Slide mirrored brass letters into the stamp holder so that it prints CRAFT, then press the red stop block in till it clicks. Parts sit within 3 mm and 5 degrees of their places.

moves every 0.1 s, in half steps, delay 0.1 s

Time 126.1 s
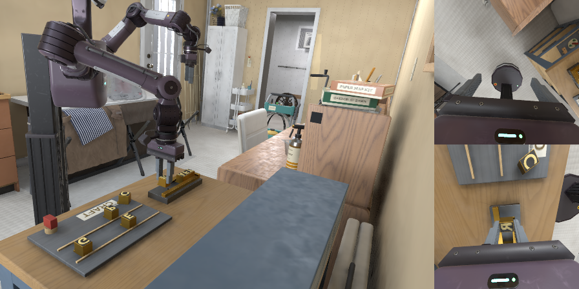C517 R472603464500600500413499549029e406505446 L473536608500600500524500403110e402463640

R503510503e512508503
R507500514e516504504
R511498526e523504507
R515498537
R521498543
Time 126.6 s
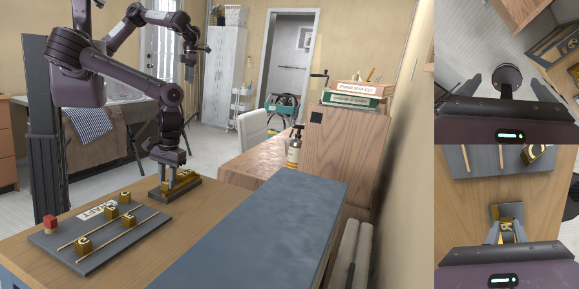C517 R475606468500600500413500549029e411506447 L473536609500600500524500403110e402463640

R520498545
R518498542
R511498531
R506500522501500498515
R503500514
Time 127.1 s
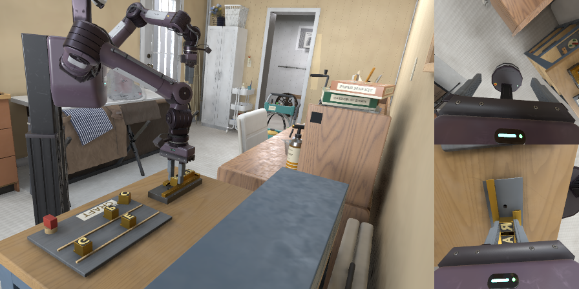C517 R480606478500600500413500549029e419501453 L473536609500600500524500403110e402463640

hold
hold
hold
hold
hold
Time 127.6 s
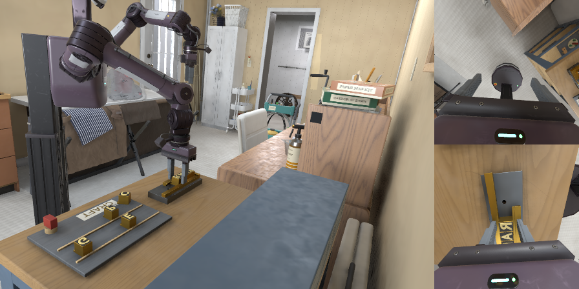C517 R481606479500600500413500549044e420500453 L473536609500600500524500403110e402463640

hold
hold
R497496501
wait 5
R498498499
hold
R497498501
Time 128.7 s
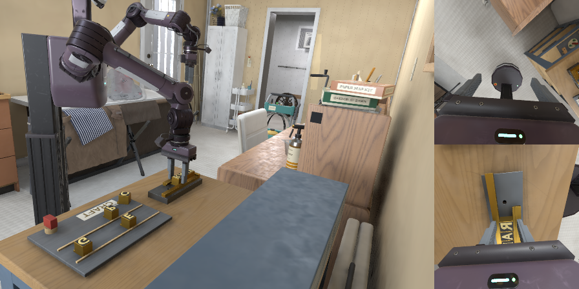C517 R481606479501600500413500549044e420500453 L473536608500600500524500403110e402463640

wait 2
R497484501
R497470501499500502500
R496460500
R493456497500498500500
R481466484500494500500
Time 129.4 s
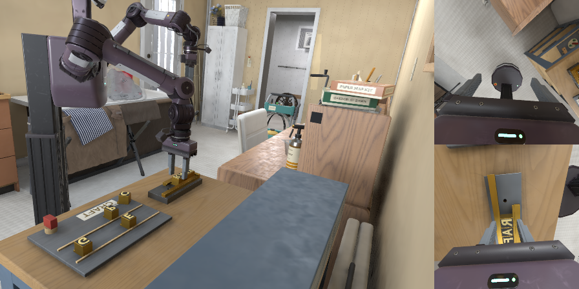C517 R481600479500600500413500549044e417499452 L473536609500600500524500403110e402463640

R467480469500488500500e463510479
R456492460500482500500e458502481
R452496454500478500500e455480488
R447496450500478500500e456460497
R435498441498474499500e448444505
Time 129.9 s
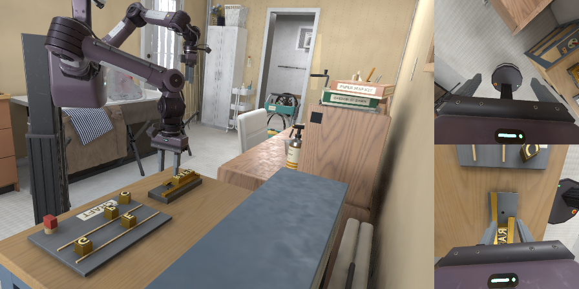C517 R471597469500600501406500535044e405496448 L473536608500600500524500403110e402463640

R428498434498472499500e446440510
R426498433500472500500e451446514
R431500435500472500500
R441504443499474502500
R451506456499480502500
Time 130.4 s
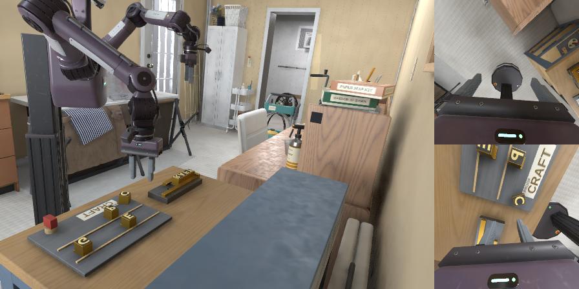C517 R453597451500600500400500509044e391481452 L473536608500600500524500403110e402463640

R463506468500486500500
R474504479500490500500
R485502489
R493500497500498500500
hold
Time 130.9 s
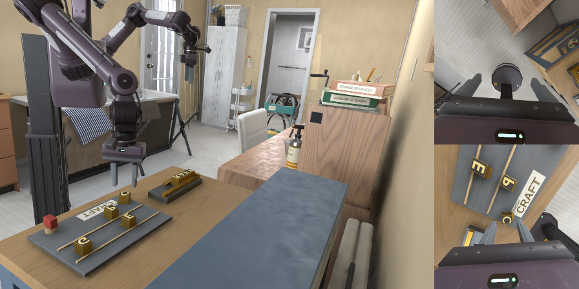C517 R446599445500600500400500498044e389479453 L473536608500600500524500403110e402463640

hold
hold
R497506501
R497514501
R497526501
R497536501
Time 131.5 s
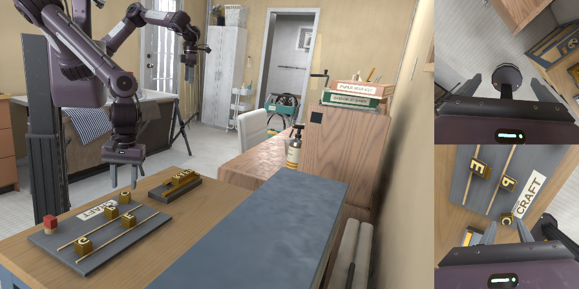C517 R446601445500600500400500498044e390481452 L473536609500600500524500403110e402463640

R497534501
R497526501498500499474
R497514501
R497506501
R497500501
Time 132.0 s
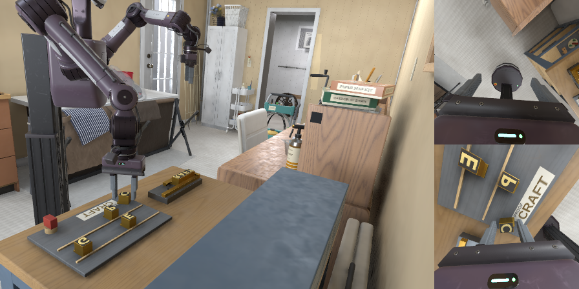C517 R446609445500600500400500498044e393485450 L473536608500600500524500403110e402463640

hold
hold
hold
hold
hold
R497478501
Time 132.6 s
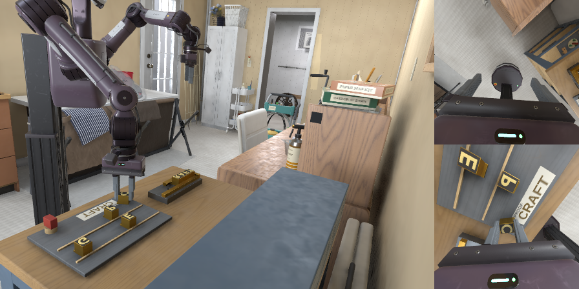C517 R446609445500600500400500498029e393485450 L473536608500600500524500403110e402463640

R499458502
R498440504
R501434507502502501500
R520448519502514501500
R543472533500526500500
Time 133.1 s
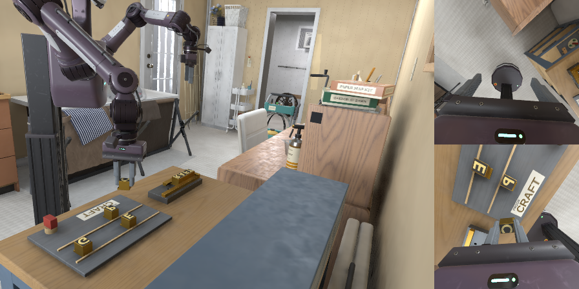C517 R448595446500600500400500503029e388478453 L473536609500600500524500403110e402463640

R563490547500536500500
R574498556500544500500
R570500557500544500500
R559500550498538499500
R544502540499530497500e544548492
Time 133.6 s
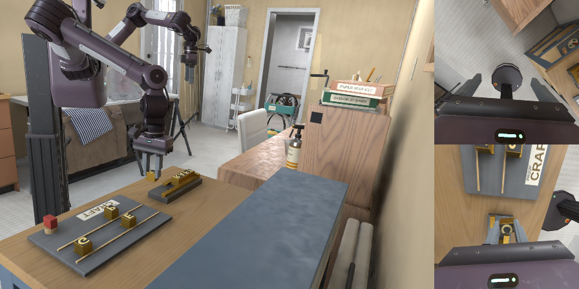C517 R467595460499600500408500539029e401492448 L473536608500600500524500403110e402463640

R530508527501520498500e536536497
R515508515500510500500e523528496
R504508506500504500500
R500504504501502498500
hold
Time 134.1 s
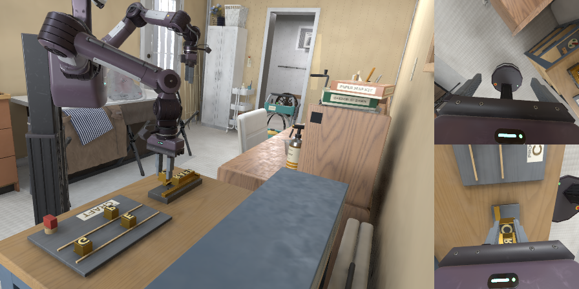C517 R472597464500600500413500549029e405498447 L473536608500600500524500403110e402463640

hold
hold
R496510500
R496524500
R496532500
R497534501
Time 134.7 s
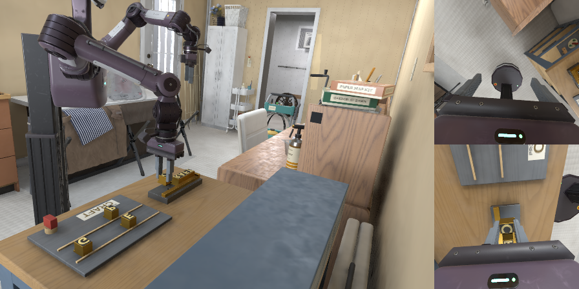C517 R472601464500600500413500549029e406501447 L473536609500600500524500403110e402463640

R497526501
R501512503
R508500512
R512496524e520518504
R516498530e530502512
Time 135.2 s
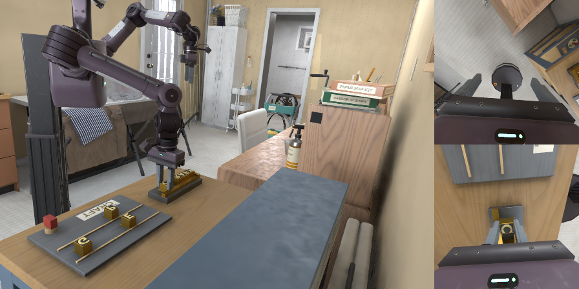C517 R473606465500600500413500549029e409506446 L473536609500600500524500403110e402463640

R517498533e534486518
R516498530e530486517
R512498524
R507498516
R501498507500500500515
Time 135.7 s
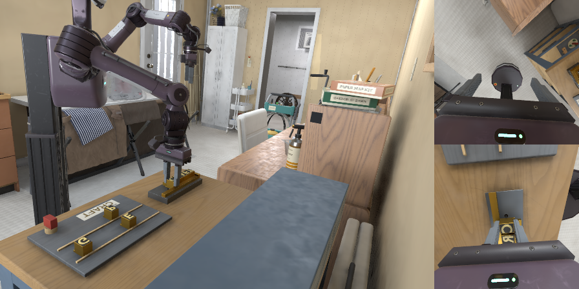C517 R477606473500600500413500549029e415504450 L473536609500600500524500403110e402463640

hold
hold
hold
hold
hold
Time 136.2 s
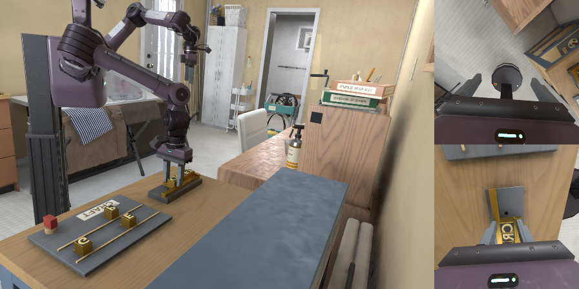C517 R478607473500600500413500549044e416503450 L473536609500600500524500403110e402463640

hold
hold
hold
hold
R496484500
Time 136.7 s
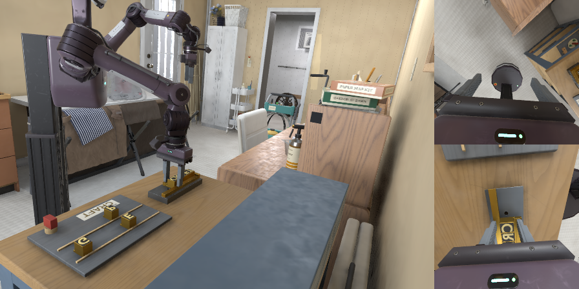C517 R478606473500600500413500549044e416503450 L473536609500600500524500403110e402463640

R496470500
R496460500
R491456496
R478466480e475492492
R465482464e466476493
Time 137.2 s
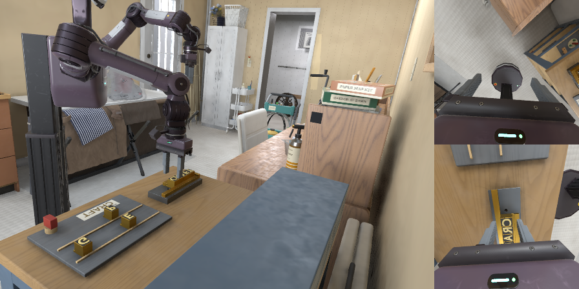C517 R476598471500600500413500549044e410502448 L473536609500600500524500403110e402463640

R452490452e462448502
R445494445e458440507
R440498441500502500500e457452506
R433498432e453452509
R425498420
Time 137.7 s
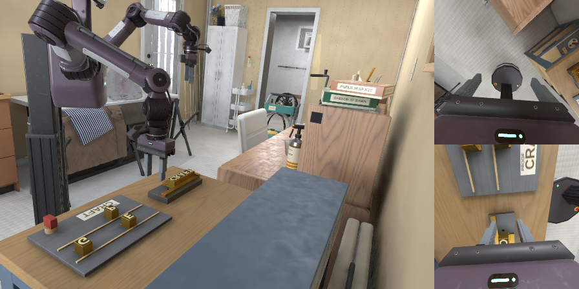C517 R462597455500600500413500550044e397488449 L473536609500600500524500403110e402463640

R420498415
R418498415
R418498415
R420498415498502499500
R421498414
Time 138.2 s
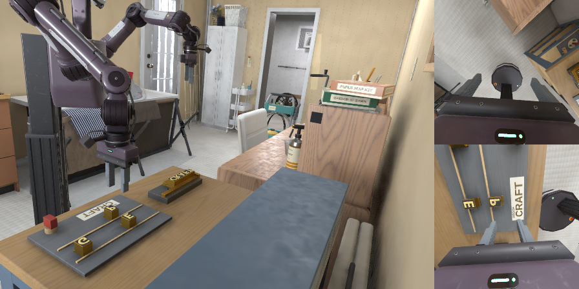C517 R440597432500600500413500550044e384478453 L473536608500600500524500403110e402463640

R420498415
R421498418
R428498423
R437500433
R447504444
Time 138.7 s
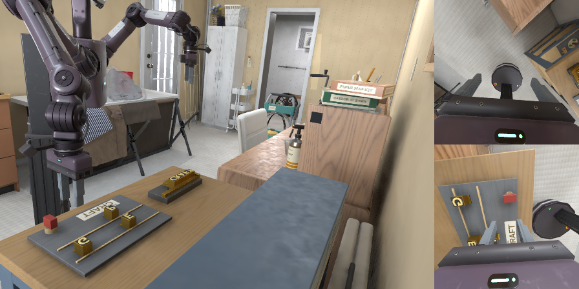C517 R420597410500600500414500550044e379477454 L473536608500600500524500403110e402463640

R460506460
R472506473
R484502487500502500500
R491500494
hold
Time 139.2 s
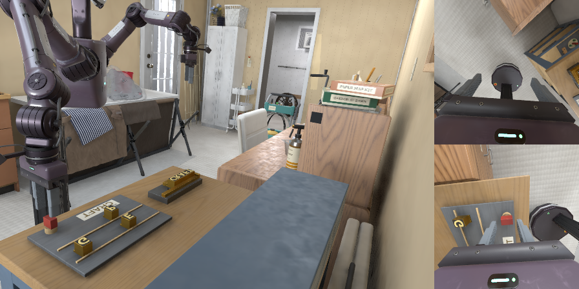C517 R414599403500600500414500551044e379478453 L473536608500600500524500403110e402463640

hold
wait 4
R498498504
hold
hold
hold
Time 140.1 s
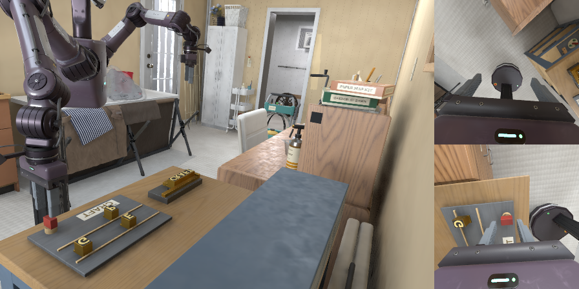C517 R414599403500600500414500551044e379478453 L473536609500600500524500403110e402463640

R497504501
R497510501500498500500
R497518501
R495522502
R497520503
R497516501500500500474
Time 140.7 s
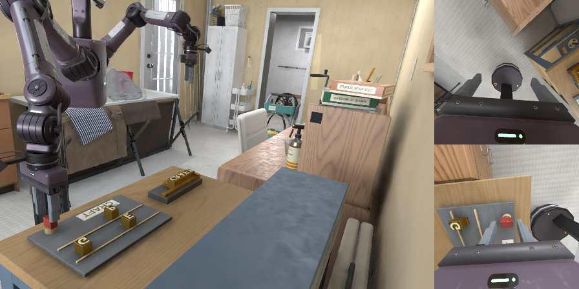C517 R413603403500600500414500550044e380481451 L473536608500600500524500403110e402463640

R497508501
R497502501
R497500501
hold
hold
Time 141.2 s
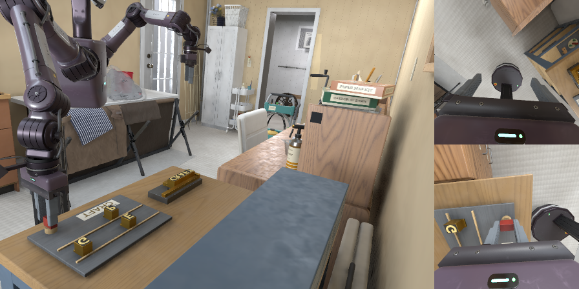C517 R413605403500600500414500550029e381482451 L473536609500600500524500403110e402463640

hold
hold
R499482502
R499464502
R498448504
R500442506
